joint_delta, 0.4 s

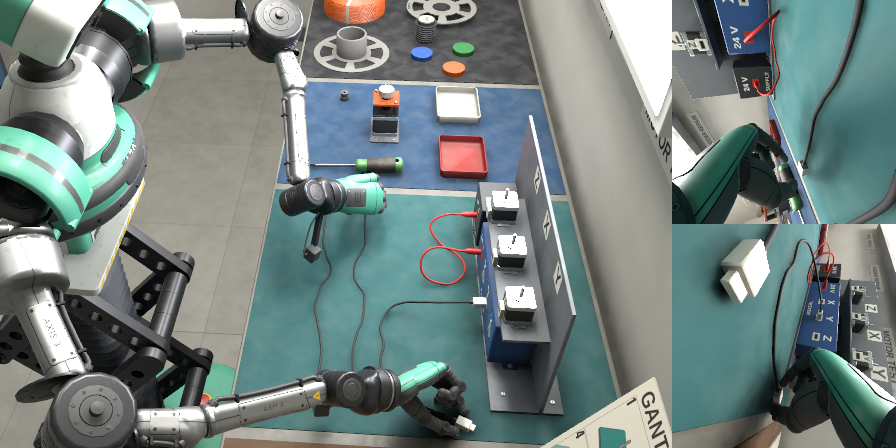R joints 54 54 -75 87 24 -14 -17, 634 -256 875, 75 -29 -59, 37 93 1, 14, tips 15 27 124, 15 67 126, 6 44 74, -10 40 66, -22 39 59. L joints 89 29 -120 104 30 -103 69, 475 214 897, 1 81 -59, -100 0 -1, 14, tips 15 -26 124, 15 -67 125, 7 -44 75, -10 -40 66, -21 -39 60. Torso joints 308. Base. Camera 499 -865 1840, -6 73 -68, 100 7 0

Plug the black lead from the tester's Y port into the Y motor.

R500500500500500500500489t500507500i501490500m500500500r500500499l500500499 Lt500501500i500500500m500500500r500500500l500500500 B500500500
